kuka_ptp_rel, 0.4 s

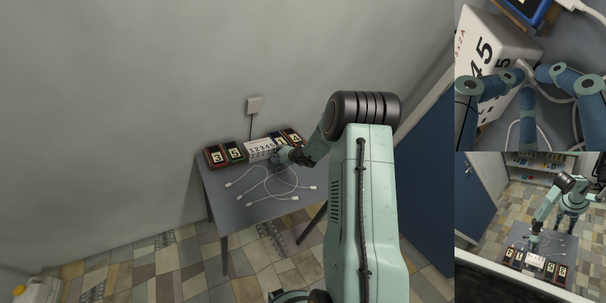R joints 32 44 103 118 29 38, 580 -266 50, 71 1 -70, -70 0 -71, 15, tips 0 -15 146, 15 5 147, -15 5 147. Torso joints 280. Base. Camera 50 184 713, 68 -23 -70, -32 -95 0

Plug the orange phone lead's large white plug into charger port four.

PTP_REL {A1 0.43, A2 -0.72, A3 1.23, A4 0.22, A5 0.43, A6 -0.67}
GRIP(19.2)
SET_thumb({thumb_x 0.0, thumb_y -1.8, thumb_z 0.1})
SET_index({index_x -2.9, index_y 3.0, index_z -0.2})
SET_middle({middle_x 2.4, middle_y 3.4, middle_z -0.2})
